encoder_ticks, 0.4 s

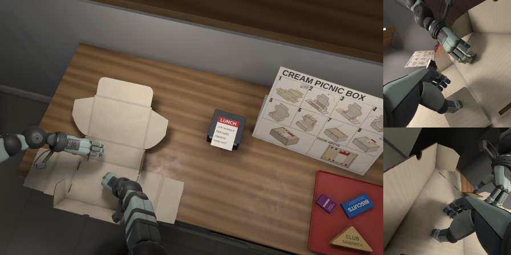R joints 114 8 28 90 -7 -15 -70, 515 -2 875, 0 1 -100, 27 96 1, 44, tips 14 9 104, 18 65 105, 4 67 105, -10 69 102. L joints 114 20 20 75 -24 -29 -84, 603 109 929, 23 -13 -97, -13 98 -16, 45, tips 14 -12 105, 18 -69 105, 4 -69 105, -10 -69 102. Torso joints 736. Base. Camera 406 -318 1952, 35 11 -93, 30 -95 0
3342,2139,2368,3068,1969,1882,1254,44,14,9,104,18,65,105,4,67,105,-10,69,102,3340,2281,2278,2903,1779,1714,1088,45,14,-12,105,18,-69,105,4,-69,105,-10,-69,102,736,0,0,2048

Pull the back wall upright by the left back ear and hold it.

3324,2140,2364,3058,1964,1884,1245,44,13,11,104,18,67,105,3,68,105,-11,70,102,3339,2298,2262,2826,1776,1570,1107,38,13,-15,104,18,-66,105,4,-68,105,-10,-64,102,735,0,0,2048
